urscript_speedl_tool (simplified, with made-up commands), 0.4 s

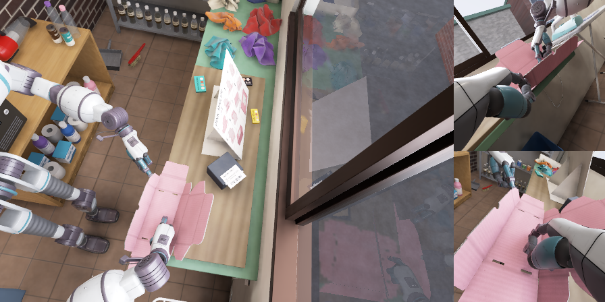R -146 1103 132, -14 99 2, 33 2 95, 0, tips 44 96 117, 40 136 149, 8 50 80. L -246 1120 444, 31 90 -32, -64 44 62, 0, tips 44 -96 117, 40 -135 150, 7 -50 80. Base. Camera 1949, 10 90 43, 99 -11 0

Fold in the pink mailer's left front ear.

right: speedl(in_tool([0.000, 0.000, 0.000, 0.00, 0.00, 0.00]), a=5)
right: rq_move(255)
right: set_thumb([0.000, 0.000, 0.000])
right: set_index([0.000, 0.000, 0.000])
right: set_middle([0.000, 0.000, 0.000])
left: speedl(in_tool([-0.031, -0.091, -0.015, -0.30, 0.26, 0.25]), a=5)
left: rq_move(255)
left: set_thumb([0.000, 0.000, 0.000])
left: set_index([0.000, 0.000, 0.000])
left: set_middle([0.000, 0.000, 0.000])
set_base([0.000, 0.000, 0.000])
